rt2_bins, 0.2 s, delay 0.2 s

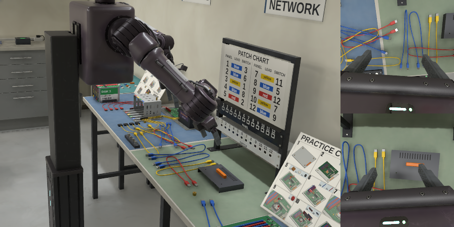R 492 -83 173, 46 5 -88, 11 -99 0, 90. L 445 198 258, 25 -5 -97, -18 -98 0, 110. Base. Camera -375 -1443 805, 42 85 -31, 90 -43 4

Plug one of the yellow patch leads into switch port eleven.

0 142 148 104 128 126 123 188 128 128 128 128 128 128 0 128 128 128
